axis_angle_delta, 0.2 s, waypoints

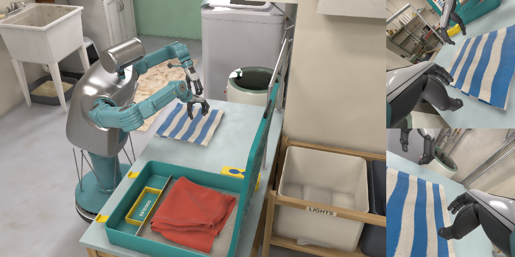R 588 -104 902, 3 2 -100, 76 65 4, 50, tips 15 14 124, 21 79 125, 4 79 125. L 534 131 894, 4 -5 -100, -71 70 -6, 50, tips 15 -14 124, 21 -80 125, 4 -80 125. Base. Camera 834 -1613 1893, -15 81 -57, 99 15 -4

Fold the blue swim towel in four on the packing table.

right position: 4.2 6.2 -0.3; rotation: -0.07 0.07 1.00 15.8; gripper: 5.0; thumb: 0.0 0.0 0.0; index: 0.0 0.0 0.0; middle: 0.0 0.0 0.0
left position: -3.0 -0.5 -1.2; rotation: -0.06 -0.02 -1.00 22.3; gripper: 5.0; thumb: 0.0 0.0 0.0; index: 0.0 0.0 0.0; middle: 0.0 0.0 0.0
base: 0.0 0.0 0.0
